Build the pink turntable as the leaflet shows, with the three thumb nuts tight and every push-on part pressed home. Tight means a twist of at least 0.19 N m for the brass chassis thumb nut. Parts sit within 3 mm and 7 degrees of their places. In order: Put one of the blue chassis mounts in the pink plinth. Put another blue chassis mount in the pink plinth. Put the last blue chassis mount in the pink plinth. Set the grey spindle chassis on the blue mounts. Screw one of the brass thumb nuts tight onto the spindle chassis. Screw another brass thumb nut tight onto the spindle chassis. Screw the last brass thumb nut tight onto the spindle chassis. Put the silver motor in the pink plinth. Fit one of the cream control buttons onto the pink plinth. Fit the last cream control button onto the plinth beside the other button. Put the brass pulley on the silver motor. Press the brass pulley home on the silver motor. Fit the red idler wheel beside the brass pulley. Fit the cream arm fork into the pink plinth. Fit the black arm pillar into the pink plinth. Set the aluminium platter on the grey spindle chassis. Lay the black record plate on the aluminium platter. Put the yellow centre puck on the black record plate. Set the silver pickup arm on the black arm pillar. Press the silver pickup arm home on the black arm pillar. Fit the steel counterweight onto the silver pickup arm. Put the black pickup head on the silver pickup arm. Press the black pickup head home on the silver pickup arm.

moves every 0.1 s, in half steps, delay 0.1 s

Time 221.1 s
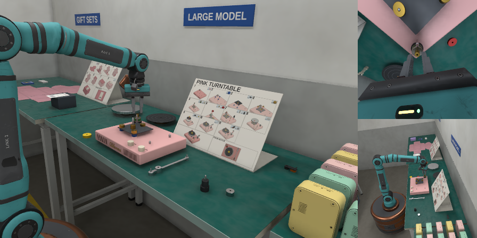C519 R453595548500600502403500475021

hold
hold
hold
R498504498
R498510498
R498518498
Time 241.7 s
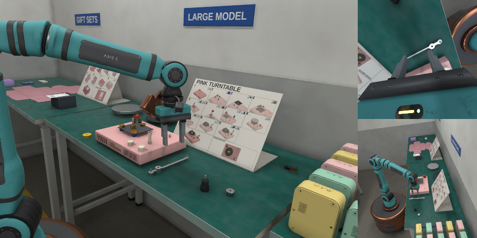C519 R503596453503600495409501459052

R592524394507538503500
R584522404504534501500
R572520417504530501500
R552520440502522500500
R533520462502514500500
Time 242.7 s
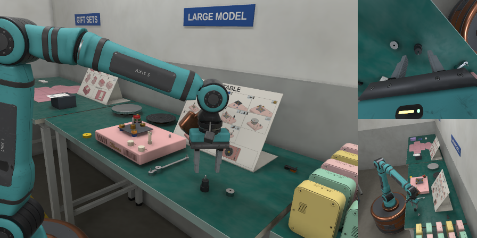C519 R524604428500600500401500489052

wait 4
R496508501
R496520501
R496538499
R496550499
R496552501
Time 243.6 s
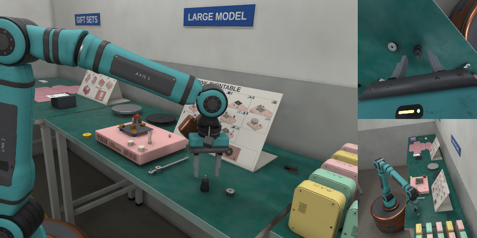C519 R524610428500600500401500489052

R496542501
R498524500
hold
hold
R498498500500500500460
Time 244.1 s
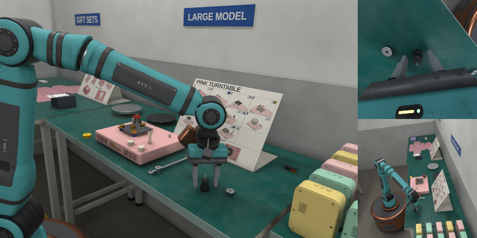C519 R524616428500600500401500489052

R498498500500500500460
R498498500500500500460
R498496500500500500474
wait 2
R498498500
R498496500
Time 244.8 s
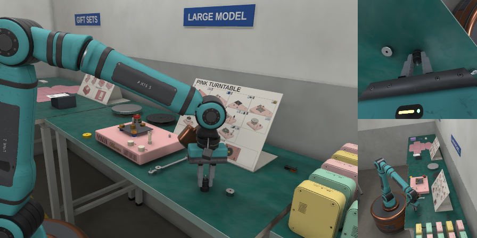C519 R524616428500600500401500489020

R498486500
R497472503
R490456519
R480446541
R466448577
R453458606
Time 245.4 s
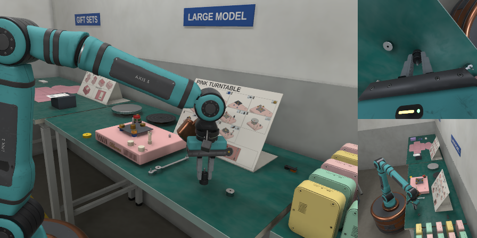C519 R522608432500600500401500489020

R444464629
R441466636
R440464640
R438466640
R438464640
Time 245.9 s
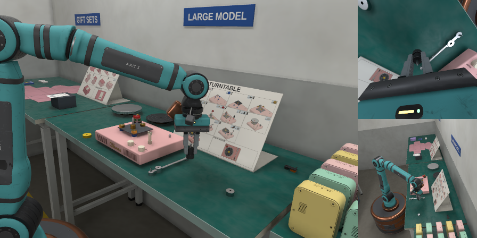C519 R510600461500600499401500489020

R438464640
R440466638
R443468633
R449474615
R459484593
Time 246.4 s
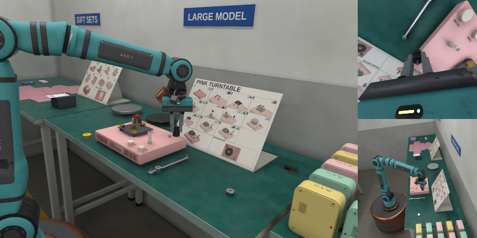C519 R498593492500600499401500489020

R472504561
R484522532
R494528511
R498524502
R498514500
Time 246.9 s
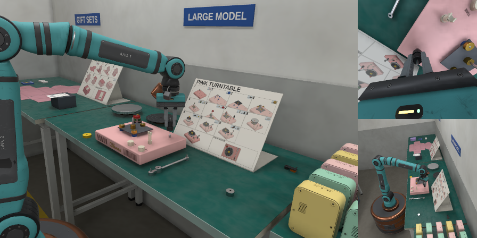C519 R493595503500600500401500489020

R498506498
hold
hold
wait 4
R500504498
R499512496
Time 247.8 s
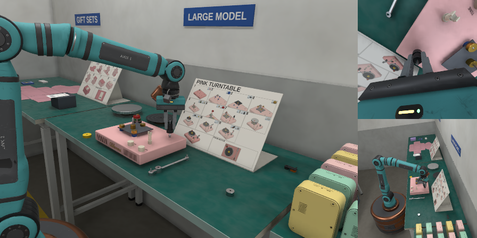C519 R493598503500600500401500489020

R499522496
R499526496
R498528498
R498528498
R498524498
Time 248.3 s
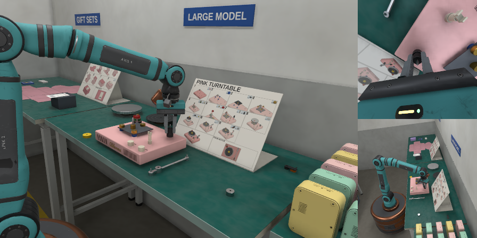C519 R493603503500600500401500489020

R500526498
R500528498
hold
R500520498
R500510498498500500500
R500502498
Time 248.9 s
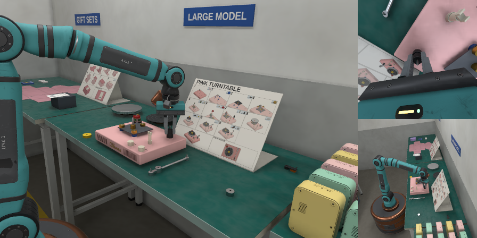C519 R493603503500600500401500489020

R500494498
R499492496
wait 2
R499492496500500500514
hold
R498494498
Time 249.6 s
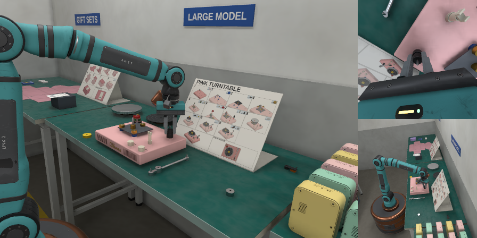C519 R494603503500600500401500489034

hold
R498496498
R498484498
R498468498
R498444500
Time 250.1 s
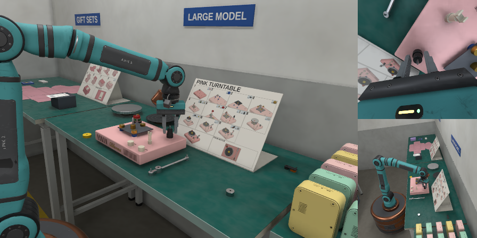C519 R493601503500600500401500489034

R495426503498496500540
R481432516491484498500
R464454534485470497500
R443482559476452495500
R429498577470436494500
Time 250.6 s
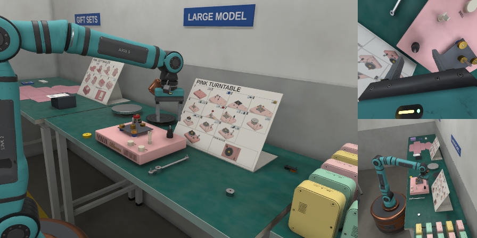C519 R491589506501600496402500480074

R416506592466424493500
R411508599461420492500
R408510602459418492500
R410510603459418492500
R410508603459418492500
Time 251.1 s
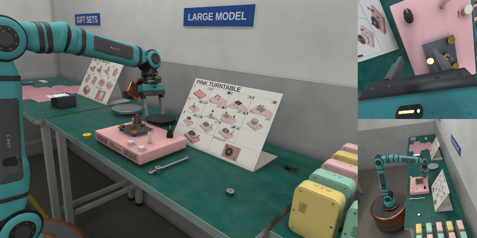C519 R471591529518594471432490427074

R410506605457420491500
R409508608457420489500
R410508612455422489500
R410506612454422487500
R410506614454422485500
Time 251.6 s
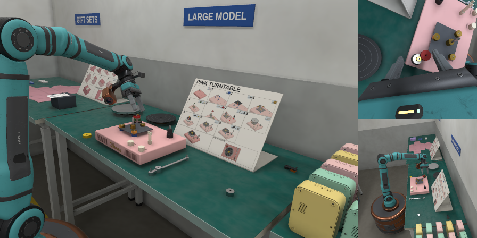C519 R452593554548579461485463408074

R410504614451424484500
R409504618451424482500
R409504620451426480500
R406506623452426476500
R406504623451428472500
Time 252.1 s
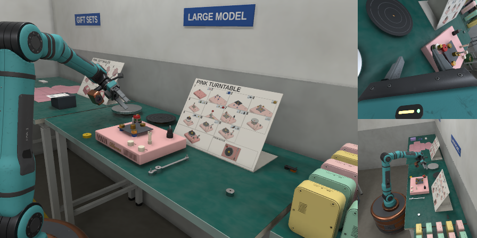C519 R432595582578557472528430434074

R402504626450430470500
R402502626452432467500
R404504623454434465500
R412508611458440468500
R424512594465448473500
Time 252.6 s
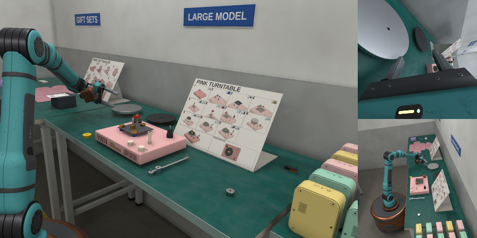C519 R411596610595530503530406485074

R448524564477464480500
R471534537487480488500
R489528515
R498514502
R502502498502498500500
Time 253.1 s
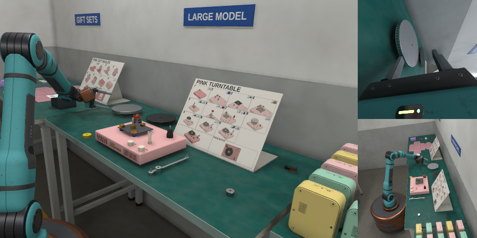C519 R402602622596521519520402505074

hold
hold
hold
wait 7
R501508496
R505520497
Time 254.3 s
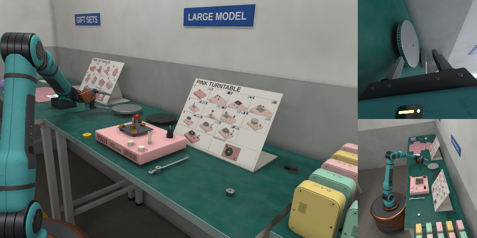C519 R402602622596521520520402504074

R518528500
R534526505
R544516507
R544504507
R529498504
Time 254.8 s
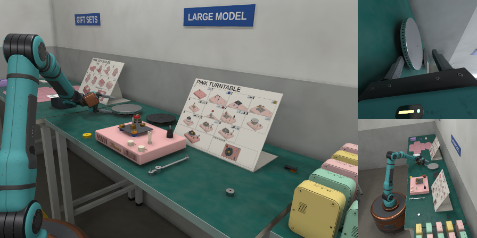C519 R408608623596521520520402504074

R513496501
R502496500
R500496498500502500460
R500496498500502500460
R500496498500500500460
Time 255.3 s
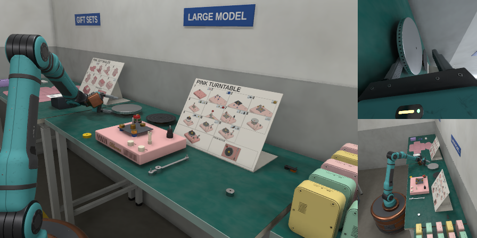C519 R411608624596521519520402504055

R500496498500500500460
R498496498500500500474
R498496498
hold
hold
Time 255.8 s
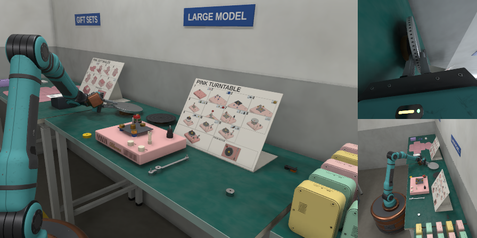C519 R411608624596521519521402504014

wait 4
R495482497501500496500
R491464498502500489500
R487432497506500478500
R487410495507500468500
R491406488506500472500
R499420478504504481500
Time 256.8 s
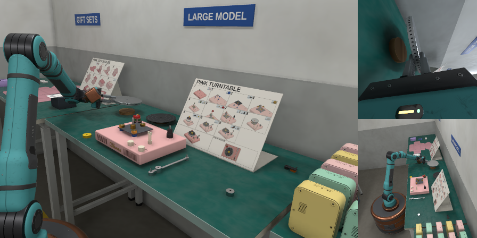C519 R410595623598507519507400502014

R513446448502512489500
R527468418501518494500
R537482388501526496500
R544484372501530496500
R546486363501532494500
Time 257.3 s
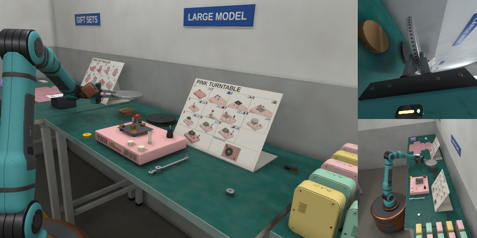C519 R415588604600504504504400501014

R548486361499532494500
R545486359499532496500
R544486362499532496500
R546486361501532494500
R544486362499532494500
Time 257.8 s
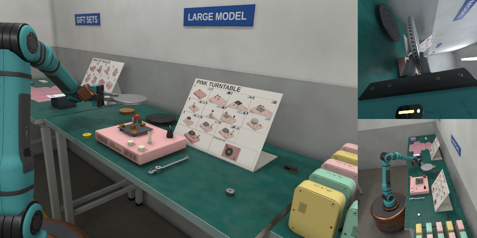C519 R425585574598503479503400500014

R545486359499532494500
R543486360499532496500
R543486360499532496500
R542486362499532496500
R538488371499530494500
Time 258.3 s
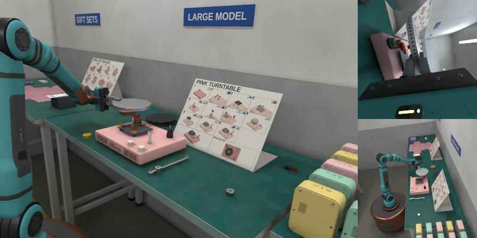C519 R435583542590502455502400500014

R535490386499526494500
R525498415497518497500
R515510446497512497500
R505518474
R502520489
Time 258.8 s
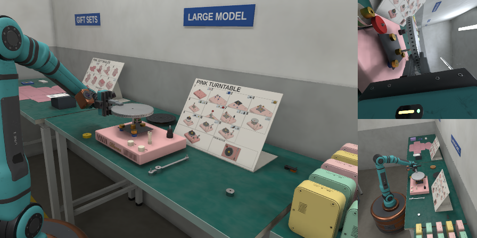C519 R440585525582501443501400500014

R499512496
hold
hold
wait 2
R500494498497500495500
hold
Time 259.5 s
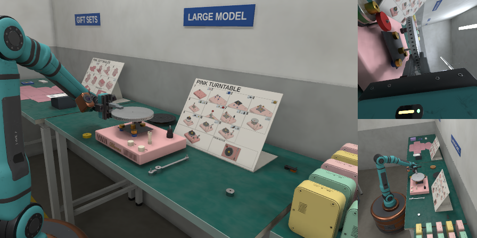C519 R441587525582501443501400500014

hold
hold
R497504497
R498512498499502496500
R498522498
R498526498
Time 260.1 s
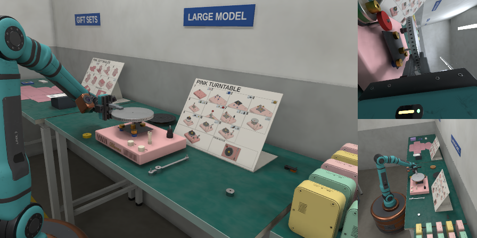C519 R441588524582500443500400500014

R498530498497500497500
R498530498
R500526498
R500520498
R498510498
